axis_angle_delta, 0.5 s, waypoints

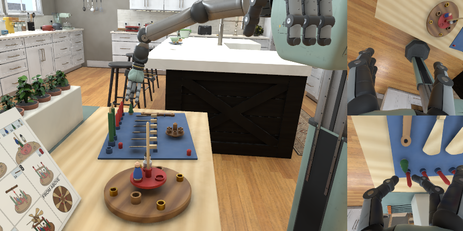R 512 -675 99, 23 2 -97, 13 99 5, 28, tips 0 -23 144, 23 103 129, 0 22 146, -23 103 129. L 417 299 479, 0 0 -100, 0 -100 0, 126, tips 0 76 145, 23 -74 147, 0 -74 147, -23 -74 147. Base. Camera 683 680 493, -26 -90 -34, -96 27 3

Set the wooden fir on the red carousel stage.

right position: 0.1 0.4 -3.7; gripper: 2.7; thumb: 0.0 0.0 0.0; index: 0.0 0.1 -0.1; middle: 0.0 0.0 0.0; ring: 0.0 0.0 0.0
left position: 0.0 0.0 0.0; rotation: -0.65 -0.74 0.18 0.1
base: 0.0 0.0 0.0
